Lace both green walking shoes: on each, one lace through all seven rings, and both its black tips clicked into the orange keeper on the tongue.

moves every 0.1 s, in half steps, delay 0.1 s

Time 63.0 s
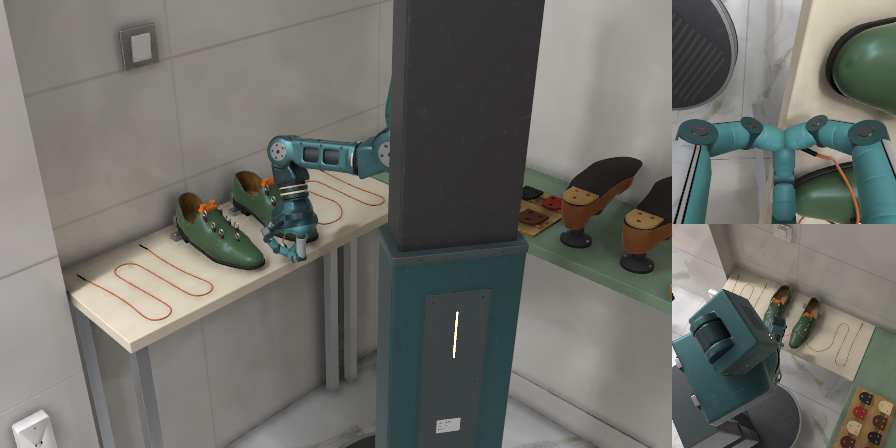C529 R473728622488598515454481587001t500492636i507504637m492505637e530652596

R497524533500484493500t500503498i495498497m505497497
R500516514t500501499i498499499m502499499
Rt500499500i501500500m499500500
R500500500500500500500t500498500i501501500m499501500
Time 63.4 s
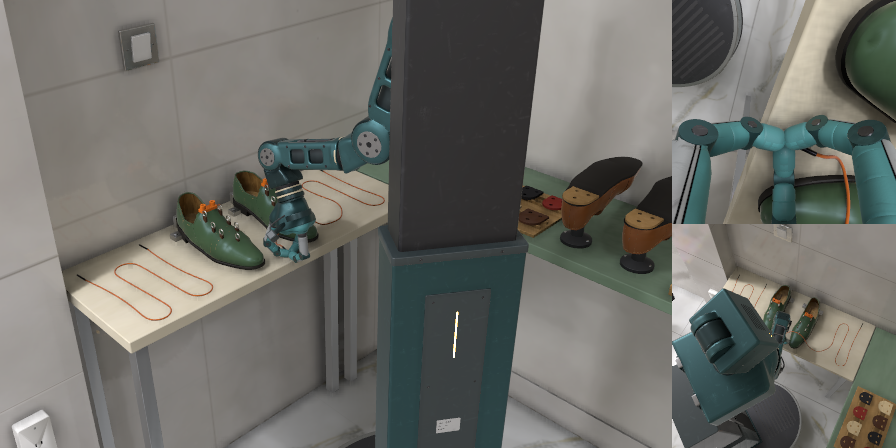C529 R472733628491599514443484581001t500492636i507504637m491505637e520649602

Rt500497500i502501500m498501500
Rt500497500i502501500m497502500
Rt500494501i505503500m496503500
Ri504502499m497502499
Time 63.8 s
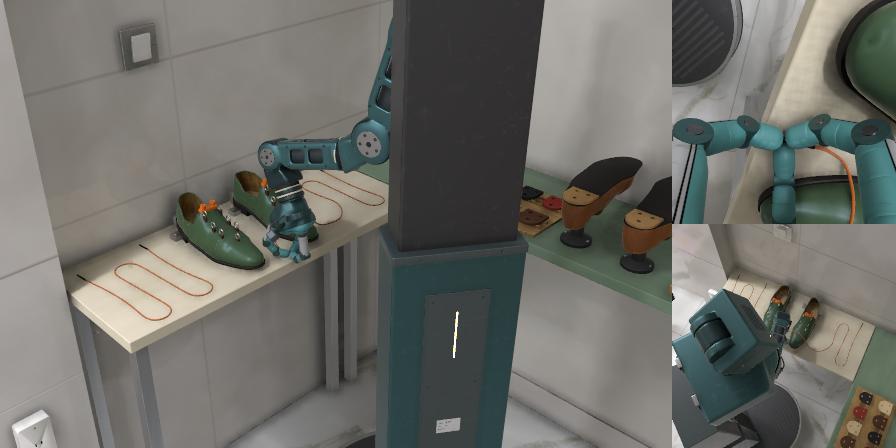C529 R472733628491599513443484581007t500489636i510506637m489506637e520649602

Rt500495500m499501499
Rt500496501
hold
hold
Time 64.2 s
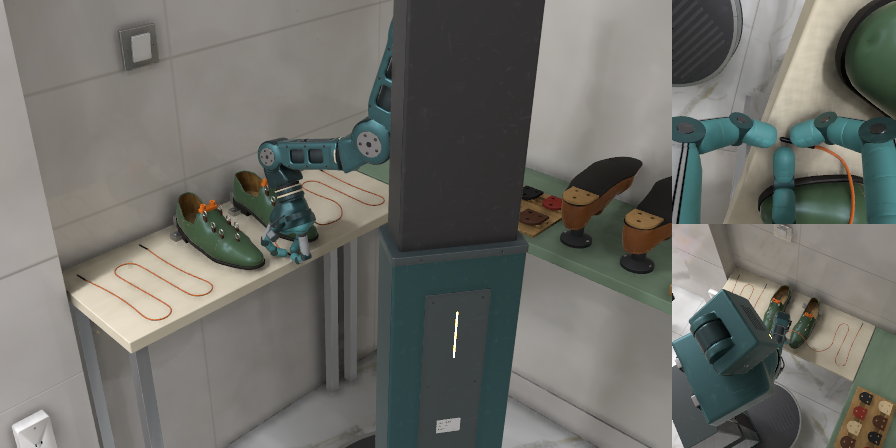C529 R472733628491599513443484581014t500484636i513507636m487507636e520649602

hold
hold
Rt500499502
hold
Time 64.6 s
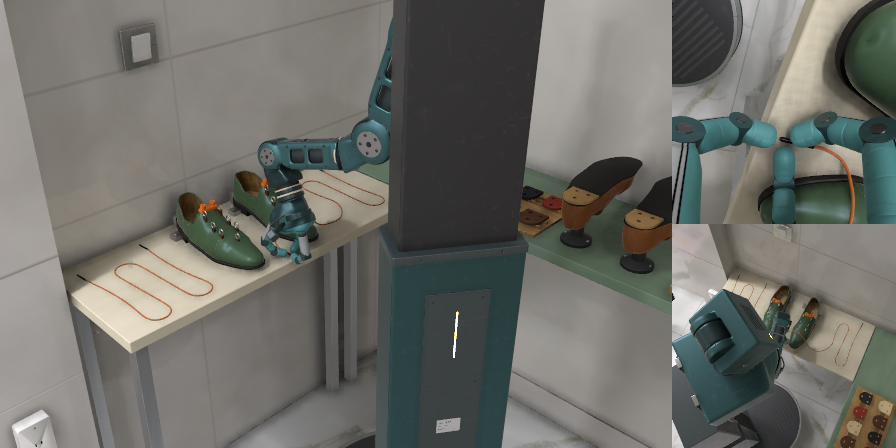C529 R472733628491599513443484581014t500484636i513507636m487507636e520649602

hold
hold
hold
Rt500499502
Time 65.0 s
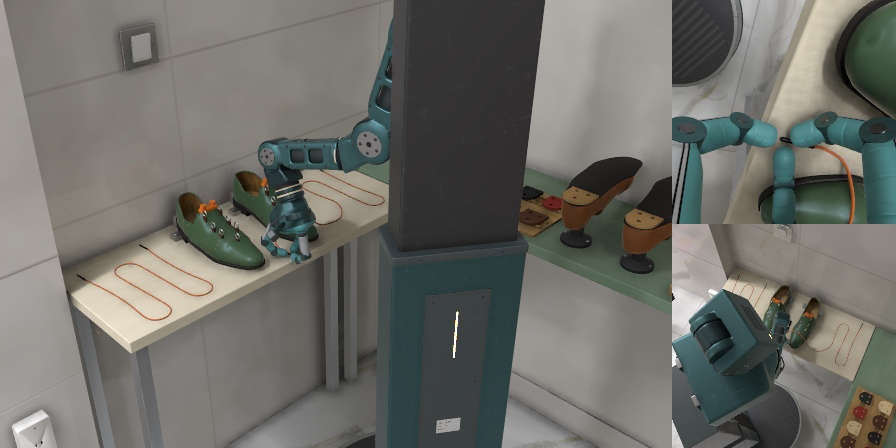C529 R472732628491599513443484581014t500485636i513507636m487507636e520649602

hold
hold
hold
hold
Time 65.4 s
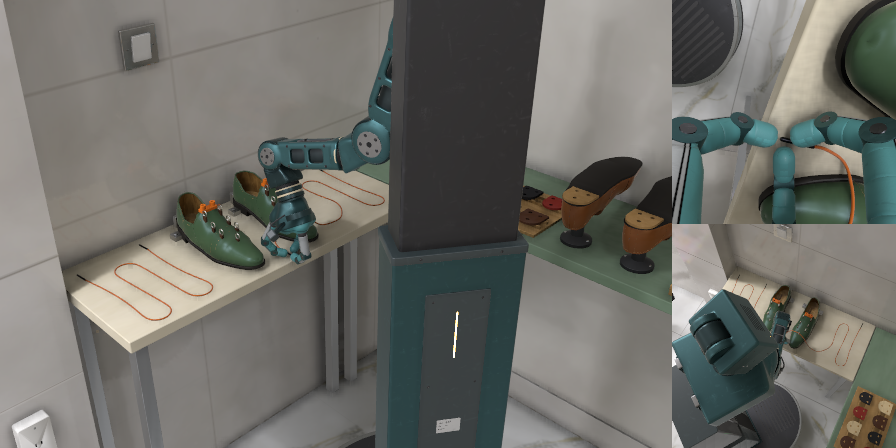C529 R472732628491599513443484581014t500485637i513507636m487507636e520649602

hold
hold
hold
Rt500499501
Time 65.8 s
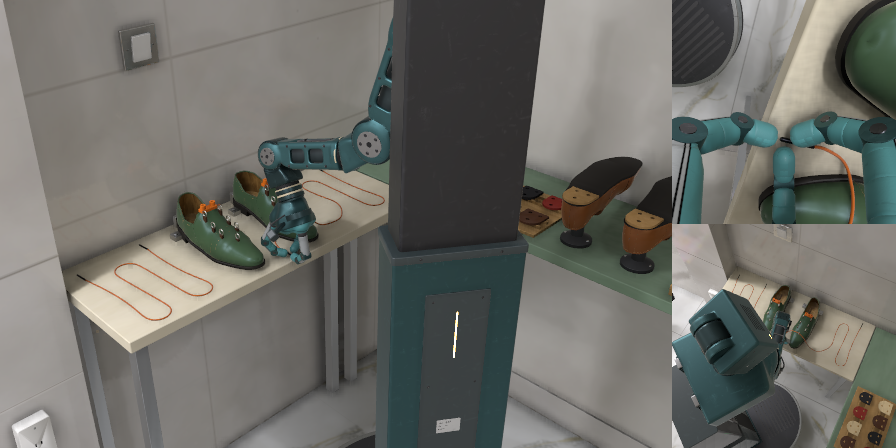C529 R472732628491599513443484581014t500485637i513507636m487507636e520649602

hold
hold
hold
hold
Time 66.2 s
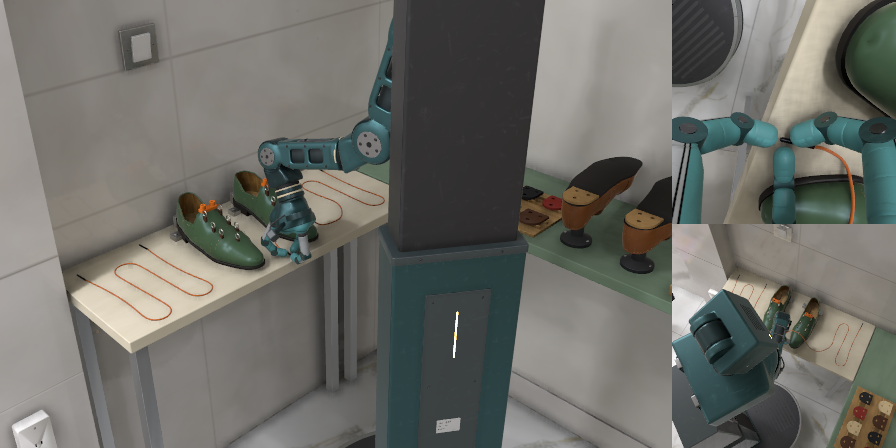C529 R472732628491599513443484581014t500485636i513507636m487507636e520649602

hold
hold
hold
hold
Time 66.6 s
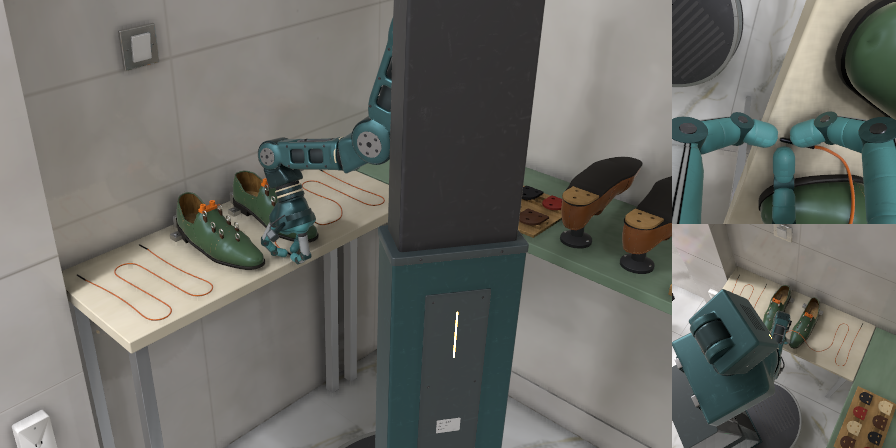C529 R472732628491599513443484581014t500485636i513507636m487507636e520649602

hold
hold
hold
hold
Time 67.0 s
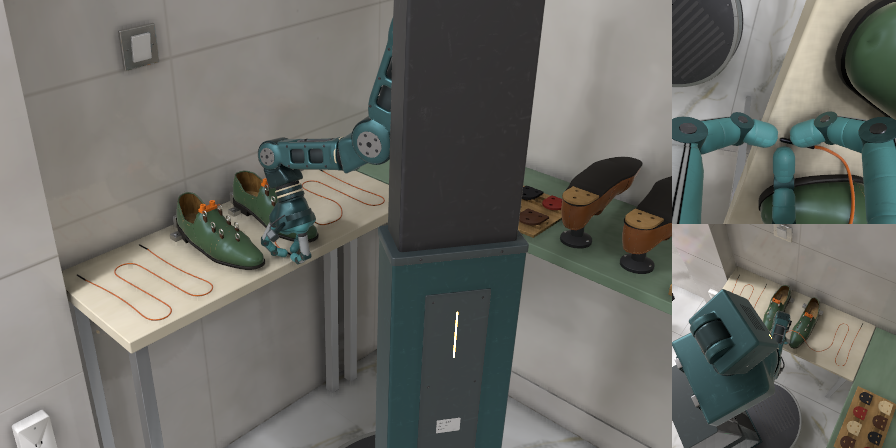C529 R472732628491599513443484581014t500485636i513507636m487507636e520649602

hold
hold
hold
R498490501501498502500
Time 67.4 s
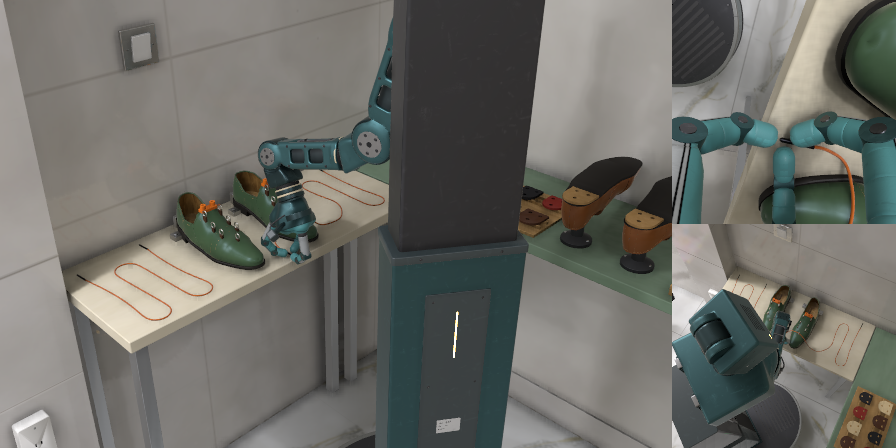C529 R472732628491599513443484581014t500485636i513507636m487507636e520649602

R498480501502490503500
R497478502506462506500t500501500
R494484506510432505500
R488492515508416497500t500501499
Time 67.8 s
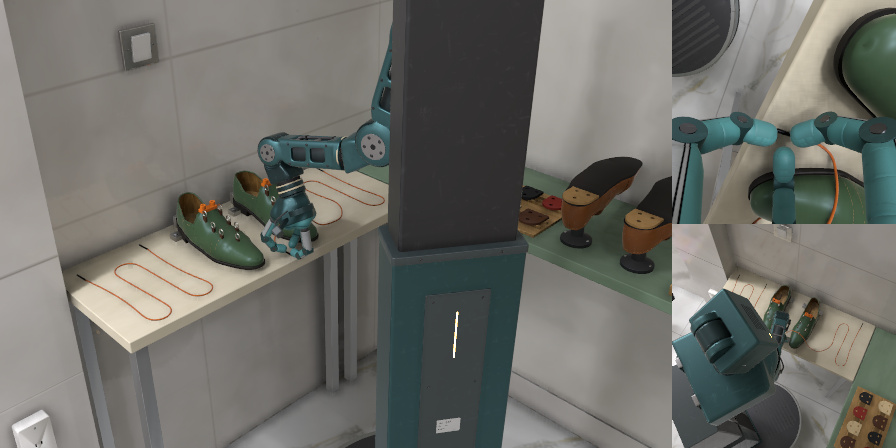C529 R472729628486598514430480569014t500485637i513507636m487507636e522650601

R484500523503410486500
R478498529496412476500
R477496527492420469500
R484492520490440473500
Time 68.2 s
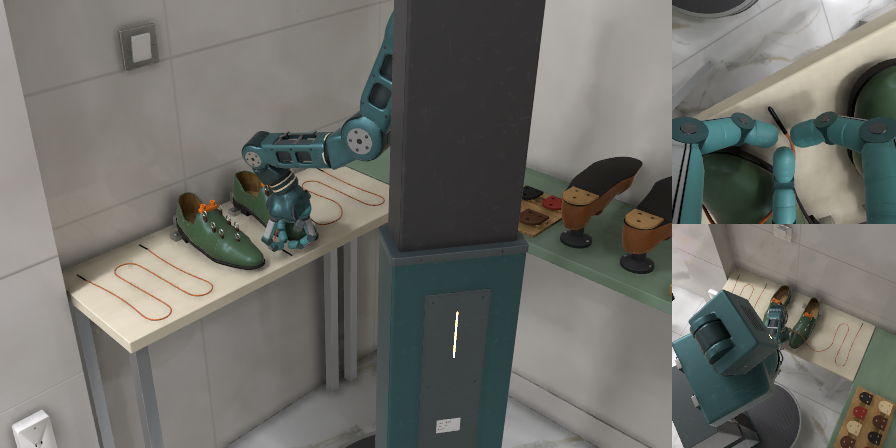C529 R468728633490599506402489515013t500486636i513507636m487507636e515648603

R494494509492460484500
R501496502496482493500
R503498501499494498500
hold
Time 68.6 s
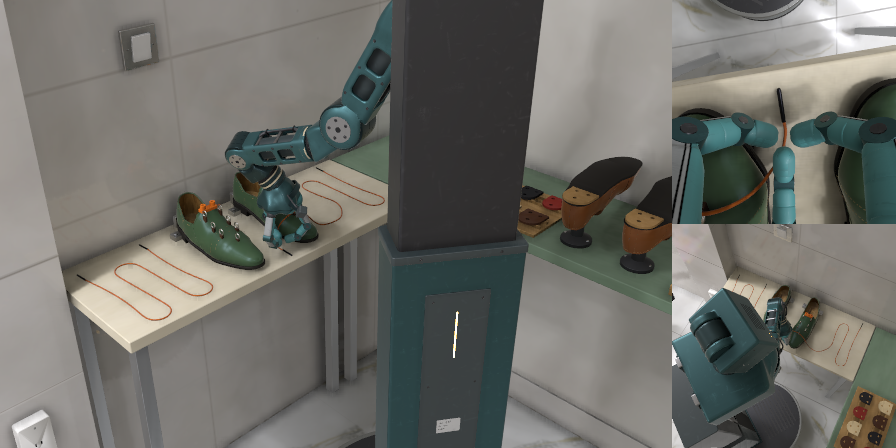C529 R467727634500600500400500491013t500486636i513507636m487507636e505643607

hold
hold
hold
R496506498500490500500
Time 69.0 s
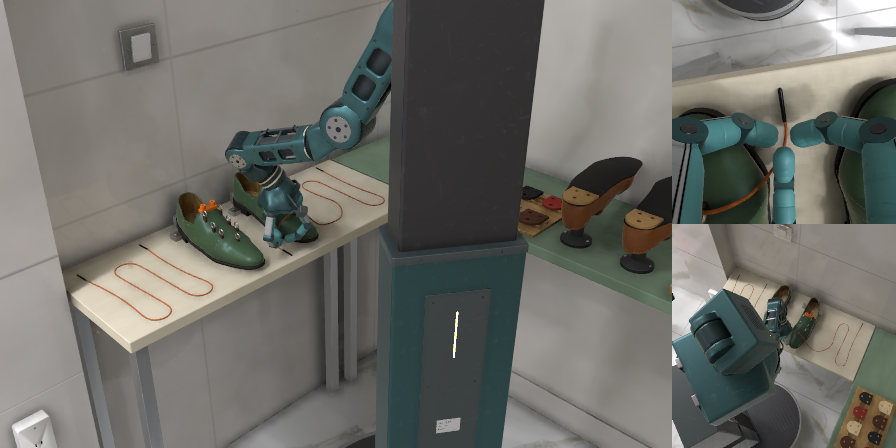C529 R467727635500600500400500491013t500486636i513507636m487507636e505643607

R492514495500482500500
R496520498500480500500
R503524501500486500500
R506524501
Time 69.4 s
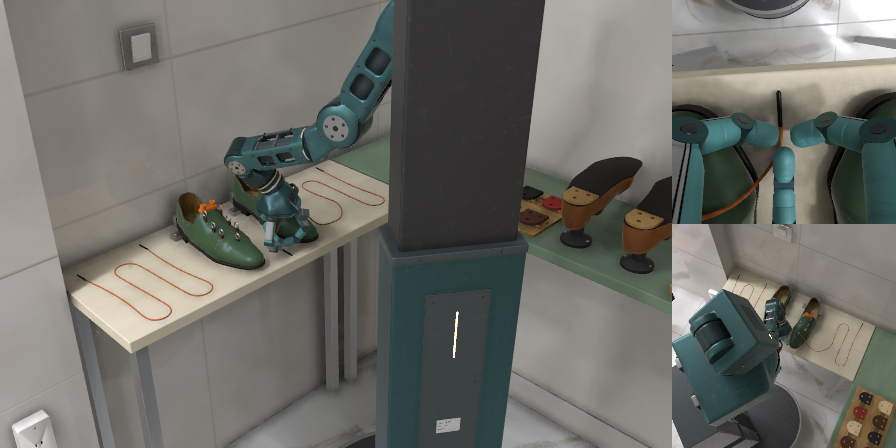C529 R467730634500600500402500480013t500486636i513507636m487507636e503643607

R503518501
hold
hold
Rt500502500i498499500m501500502
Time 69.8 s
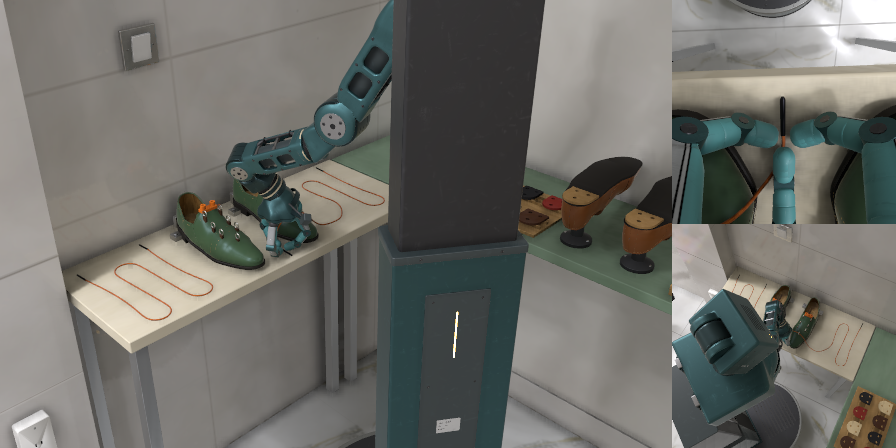C529 R467733634500600500402500479012t500486636i513507636m488507635e502642607

Rt500505500i496498500m503499502
hold
R503504498t500504500i496498500m503498501
Rt500504500i496498500m503498501
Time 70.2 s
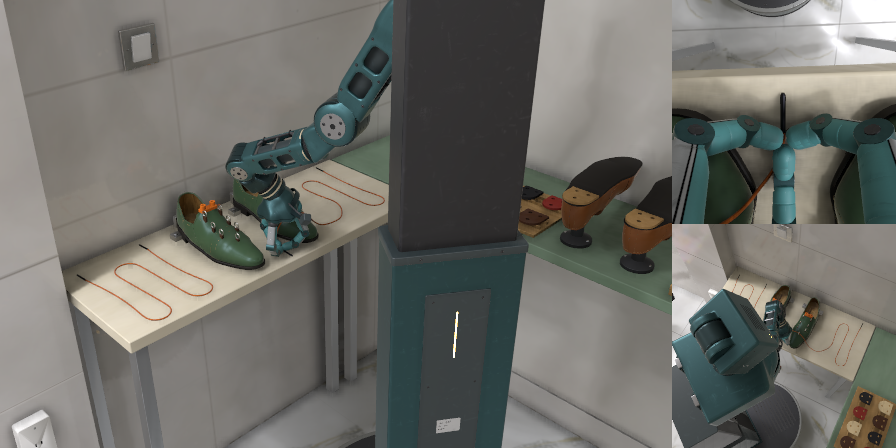C529 R467733634499600500402500479005t500490636i509505636m491505635e502642607

Rt500504500i496498500
Rt500505500i496498500m503499502
Rt500505500i495497500m499501502
Rt500500499m498501501
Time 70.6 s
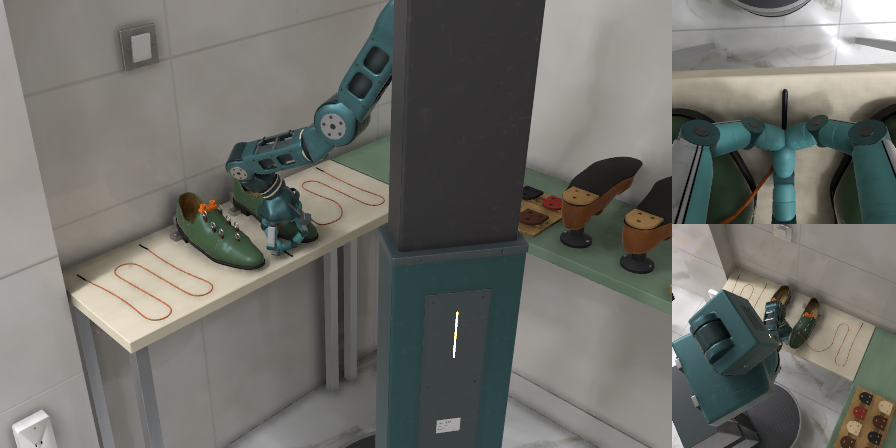C529 R467733634499600500402500479000t500493638i507504638m493504636e502642607

R503508498t500504497i495497496m503498498
Rt500507495i492495493m507496496
Rt500509494i489494492m510495494
R503504498i489494492
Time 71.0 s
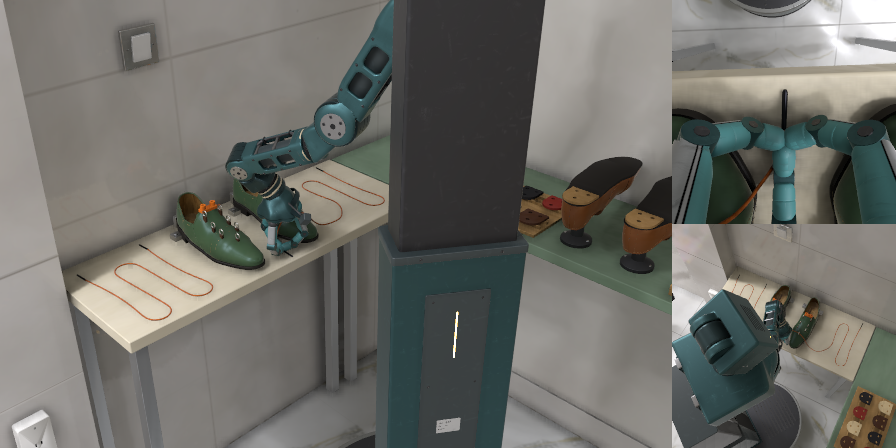C529 R467733634500600500402500479000t500493637i507504637m493504636e502642607

R503496498
R503484498
R500470500
R501466502
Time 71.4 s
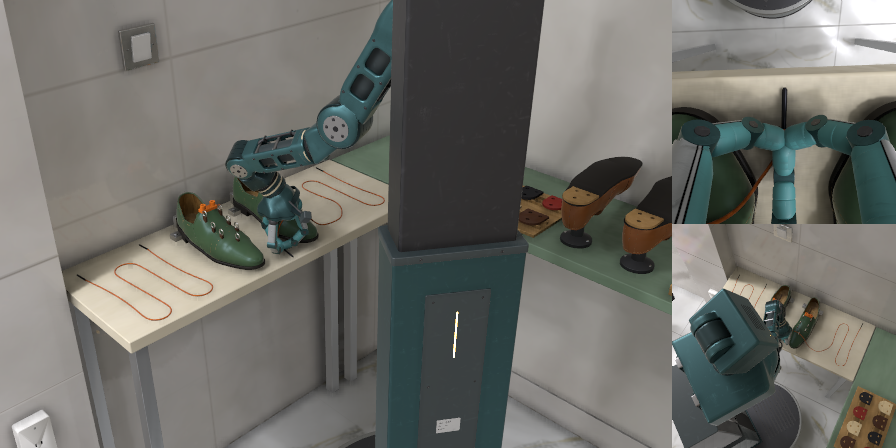C529 R467731634500600500402500479000t500493638i507504638m494504636e503643607

R503478501
R502492499
hold
hold
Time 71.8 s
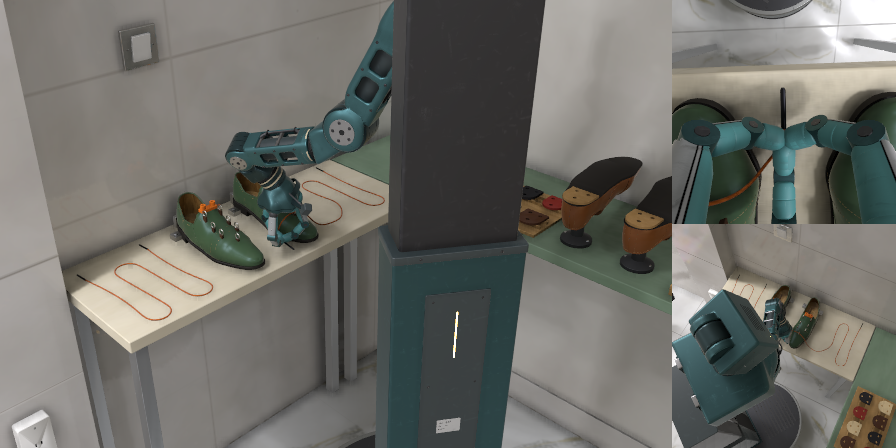C529 R467727634500600500402500479000t500493638i507504638m494504636e506644606

hold
hold
R500488504501488502500
R502476511502474506500
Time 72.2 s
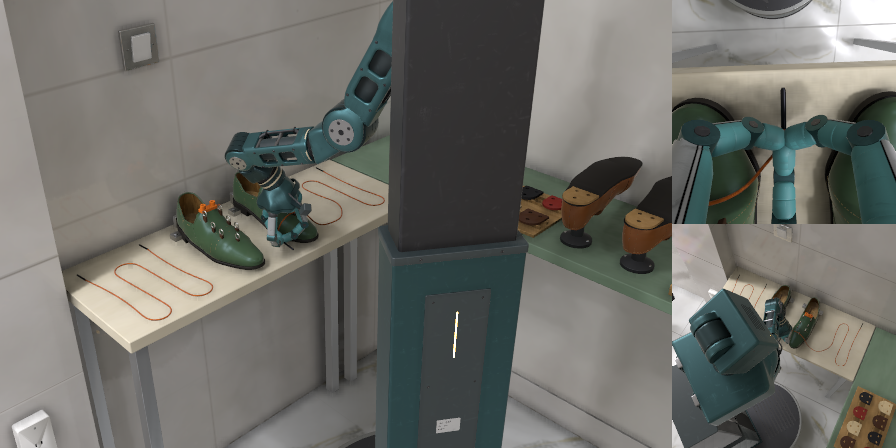C529 R467727634500600500402500478000t500493638i507504638m494504636e506644606

R508466519502450511500
R511464528504426517500
R513462535508412519500
R513464535509408521500
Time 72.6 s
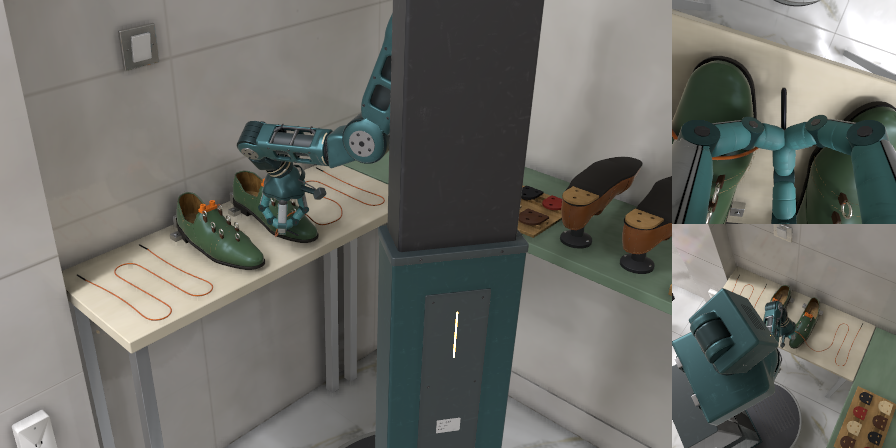C529 R468720639491600500419492442000t500493638i507504638m494504636e516648602

R512466533511408521500
R509468532517406522500
R503474531524408523500
R499480527531410523500
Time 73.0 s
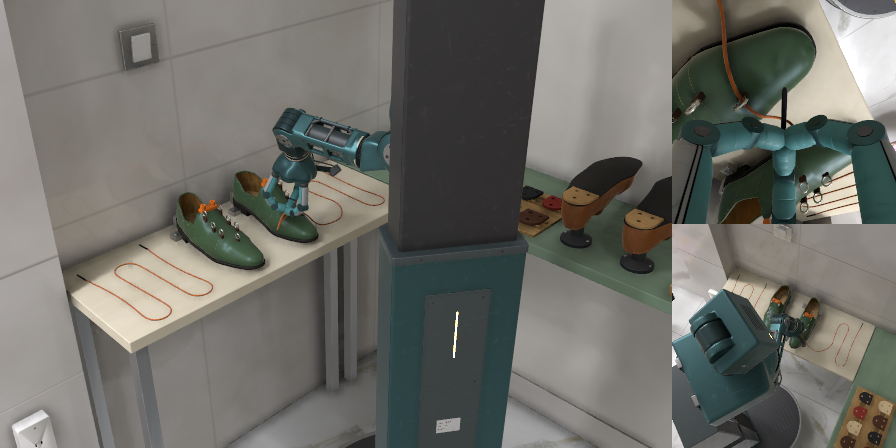C529 R469713646476597498473491404000t500493638i507504638m494504636e532652595

R492490524540414522500
R489500524545422521500
R487512520539444516500
R489518516527468509500
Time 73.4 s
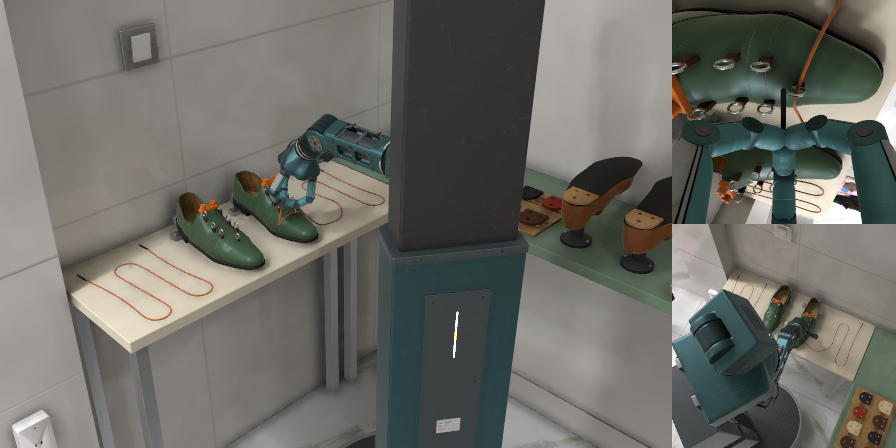C529 R468711651462592506529518406000t500493638i507504638m494504636e543652588

R492514510514486503500
hold
R498500501501500502500
hold
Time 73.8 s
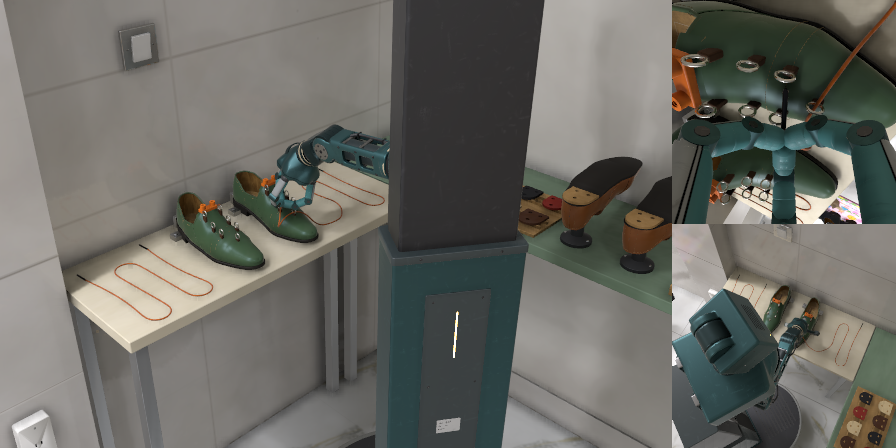C529 R466713653459591511538527412000t500493638i507504638m494504636e544652587

hold
hold
R502502506496502505500
R503504512494504509500
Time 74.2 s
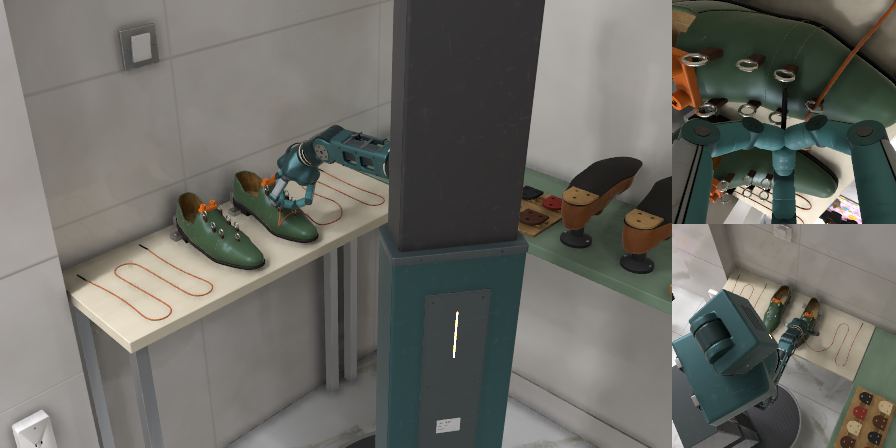C529 R466713653458590511537528411000t500493638i507504638m494504636e544652587

R508506519
R511506521
R515506524
R516508521
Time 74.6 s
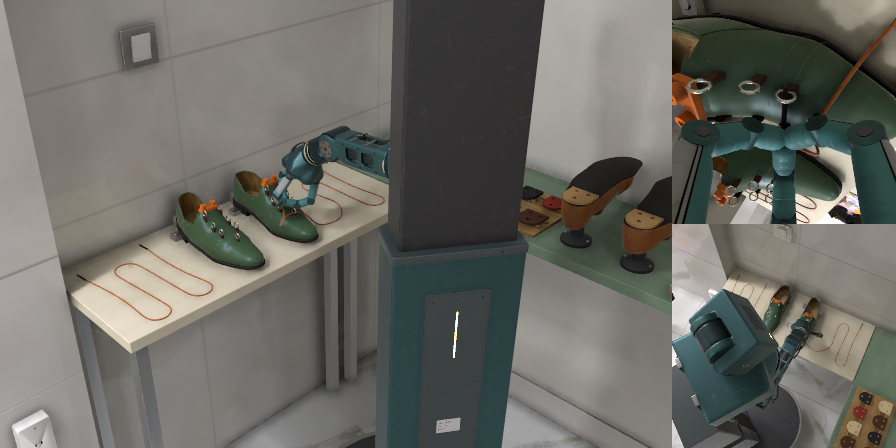C529 R468714657455589509535527410000t500493638i507504638m494504636e543652587

R511506514
hold
hold
hold
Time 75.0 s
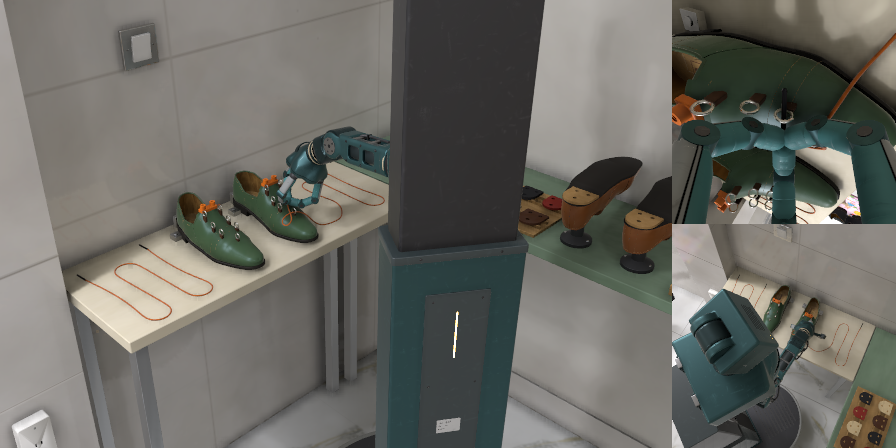C529 R470715659455589509535527410000t500493638i507504638m494504636e542652588

hold
hold
R499498498t500506495i493496493m505497495
Rt500499498i500500497m499501498
